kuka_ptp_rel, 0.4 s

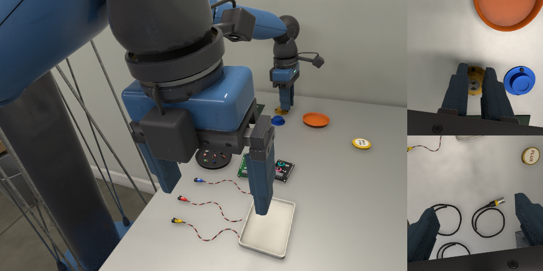R joints -12 9 107 5 -110 98, 486 -110 264, 8 11 -99, 99 11 9, 94. L joints 44 11 61 6 -68 132, 396 493 30, 12 -1 -99, -4 -100 0, 20. Torso joints 845. Base. Camera 597 -280 469, -46 68 -57, 85 51 -8

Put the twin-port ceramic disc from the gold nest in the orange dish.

R: PTP_REL {A1 -0.03, A2 0.05, A3 -0.08, A4 -0.01, A5 0.02, A6 0.02}
L: PTP_REL {A1 -0.19, A2 0.28, A3 -1.05, A4 0.01, A5 0.77, A6 0.11}
